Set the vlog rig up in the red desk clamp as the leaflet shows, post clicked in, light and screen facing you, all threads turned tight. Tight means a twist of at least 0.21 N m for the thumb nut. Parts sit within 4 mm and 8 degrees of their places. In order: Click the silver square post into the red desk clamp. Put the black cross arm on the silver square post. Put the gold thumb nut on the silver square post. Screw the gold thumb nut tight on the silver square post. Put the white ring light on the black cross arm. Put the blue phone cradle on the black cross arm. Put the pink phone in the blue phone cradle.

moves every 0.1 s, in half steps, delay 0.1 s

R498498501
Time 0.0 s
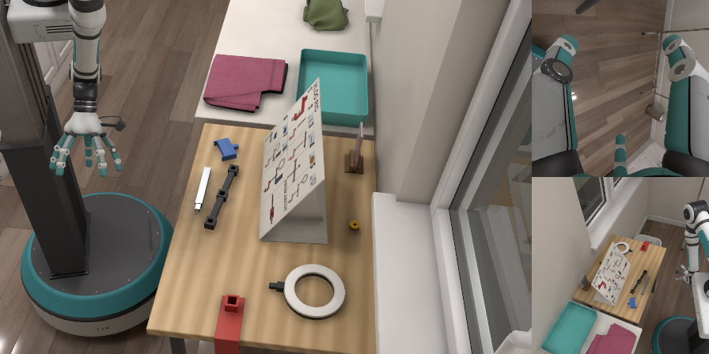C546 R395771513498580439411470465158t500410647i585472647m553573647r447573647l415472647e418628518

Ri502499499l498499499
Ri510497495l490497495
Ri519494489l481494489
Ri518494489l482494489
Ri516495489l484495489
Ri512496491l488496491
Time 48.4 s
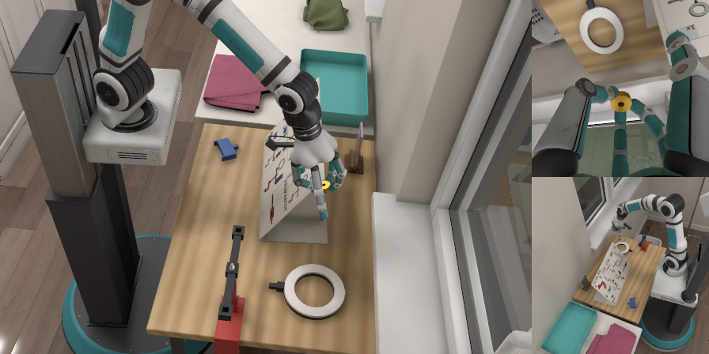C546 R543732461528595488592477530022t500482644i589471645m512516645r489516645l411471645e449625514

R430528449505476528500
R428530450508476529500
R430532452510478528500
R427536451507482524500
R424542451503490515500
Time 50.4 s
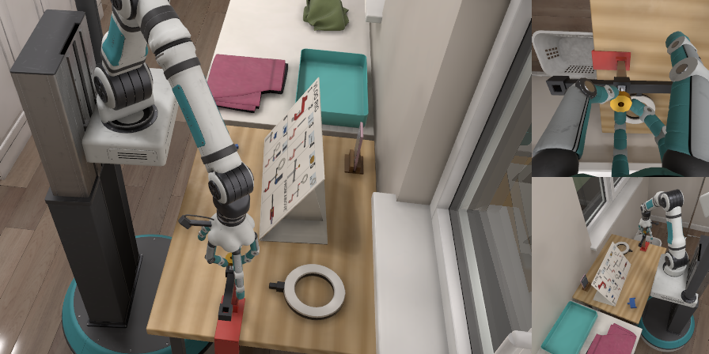C546 R496758432500600500585500552022t500482644i589471645m512516645r488515645l411471645e450631496

hold
hold
R498500501
R500502503
R500506503
R498506501
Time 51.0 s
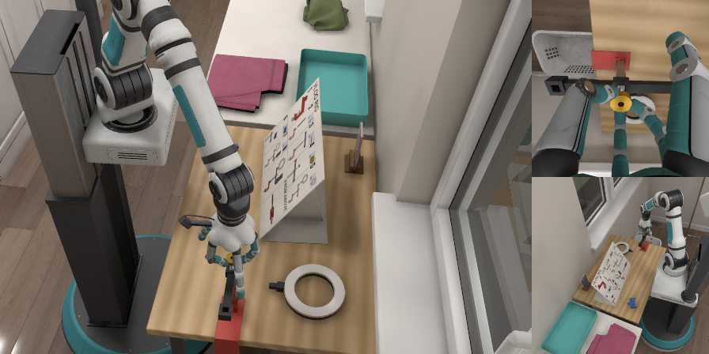C546 R496758432500600500585500552022t500482644i589471645m512516645r488515645l411471645e450631496

R498508501
R498508501
R498508501
R498506501
R498508501
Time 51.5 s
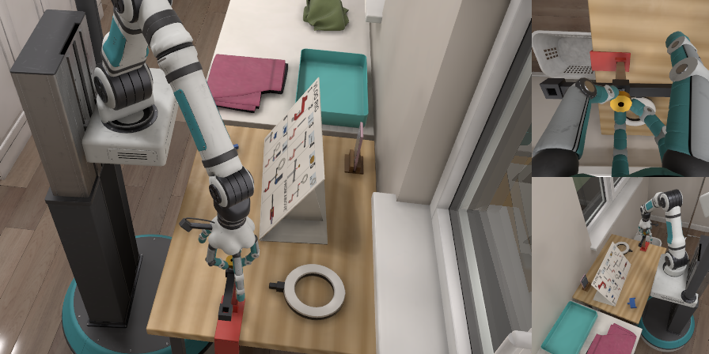C546 R496761432500600500585500552022t500482644i589471645m512516645r488515645l411471645e451631494

R498508501
R498508501
R498508501
R498506501
R498498501
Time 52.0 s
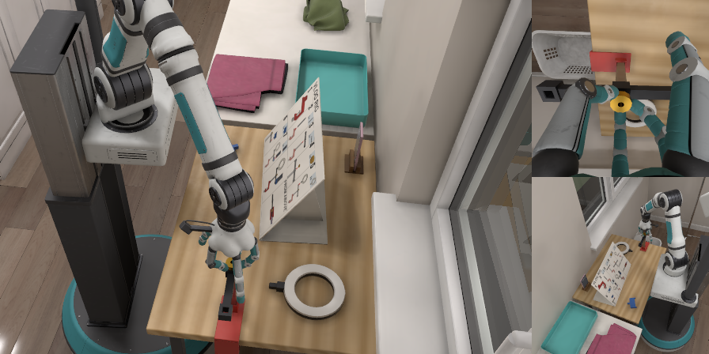C546 R496763432501600500585500552022t500482644i589471645m512516645r488515645l411471645e451632493

hold
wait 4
R498500501
R498500501500506500500
R498500501500544500500
R498500501500586500500
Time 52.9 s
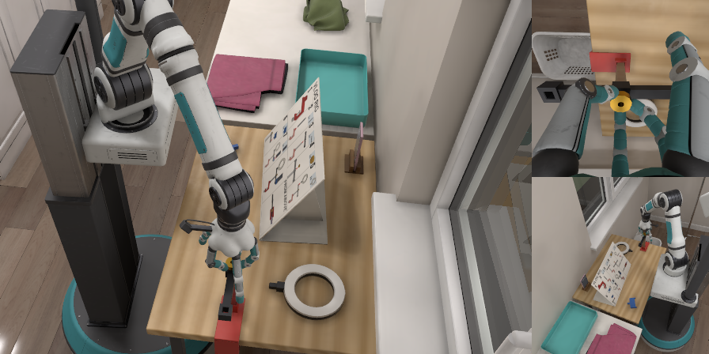C546 R496763432500600500591500541022t500482644i589471645m512516645r489515645l411471645e451632493

R498500501500606500500t500521487r517482484
R498500501500608500500
R498500501500608500500
R500500500500610500500
R500500500502610499500
